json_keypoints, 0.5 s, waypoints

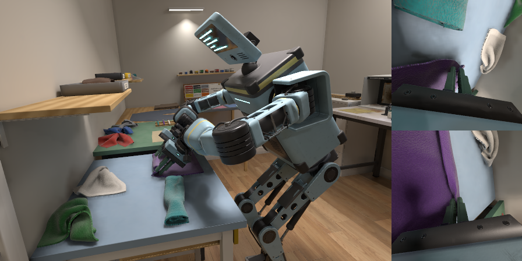R 566 -95 784, 71 21 -67, 69 1 73, 5. L 565 85 784, 72 -11 -69, 69 0 72, 8. Base. Camera 566 949 1162, -17 -95 -25, -98 19 -5
{"right": {"points": [481.1, -120.7, 865.0, 557.6, -95.3, 775.2, 574.7, -95.1, 793.2]}, "left": {"points": [479.0, 98.0, 866.4, 574.9, 85.4, 794.1, 555.8, 85.3, 774.0]}, "base": [0.0, 0.0, 0.000]}

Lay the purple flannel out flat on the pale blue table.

{"right": {"points": [477.3, -121.7, 867.9, 551.4, -96.3, 775.5, 573.9, -96.1, 799.5]}, "left": {"points": [475.3, 98.0, 869.4, 573.0, 85.3, 799.1, 550.7, 85.2, 775.6]}, "base": [0.1, -0.2, 0.001]}
